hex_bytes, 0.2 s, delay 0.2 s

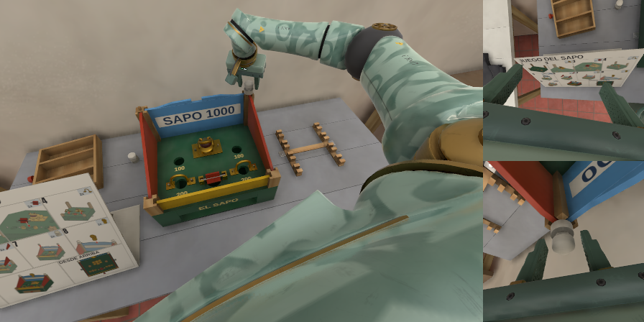R 24 396 610, 11 92 37, -96 0 27, 48. L -528 143 127, -31 90 31, 95 32 2, 110. Base. Head -34 54. Camera 681, 0 81 58, 100 0 0

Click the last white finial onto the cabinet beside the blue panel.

7E57076A56BF80685190F800800800800800800000800800800800800
